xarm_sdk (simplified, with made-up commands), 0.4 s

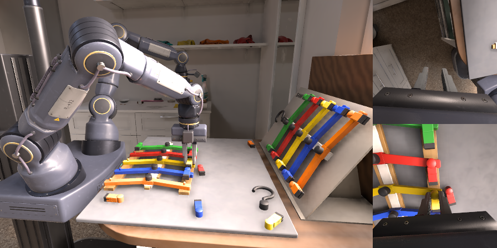R 468 -27 869, 0 1 -100, 100 -1 0, 17. L 381 431 983, 0 0 -100, -34 -94 0, 30. Base. Camera 544 -708 1190, -12 95 -27, 99 12 -2
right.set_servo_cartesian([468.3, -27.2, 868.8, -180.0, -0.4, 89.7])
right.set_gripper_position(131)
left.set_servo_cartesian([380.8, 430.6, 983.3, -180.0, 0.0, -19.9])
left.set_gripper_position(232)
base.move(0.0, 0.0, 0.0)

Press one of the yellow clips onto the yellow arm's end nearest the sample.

right.set_servo_cartesian([468.1, -27.2, 868.5, -179.9, -0.4, 89.6])
right.set_gripper_position(239)
left.set_servo_cartesian([380.3, 430.4, 983.8, -179.9, 0.0, -19.9])
base.move(0.1, -0.1, 0.0)
